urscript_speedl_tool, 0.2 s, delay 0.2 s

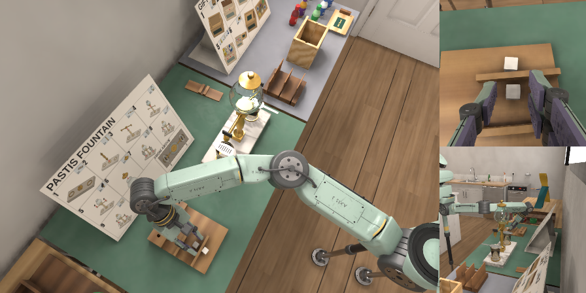R -37 920 129, 48 81 -33, -56 0 -83, 34. Base. Camera 961, 4 90 44, 100 -4 0

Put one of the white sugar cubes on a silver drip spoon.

speedl(in_tool([0.000, 0.000, 0.000, 0.00, 0.00, 0.00]), a=5)
rq_move(255)
set_base([0.000, 0.000, 0.00])
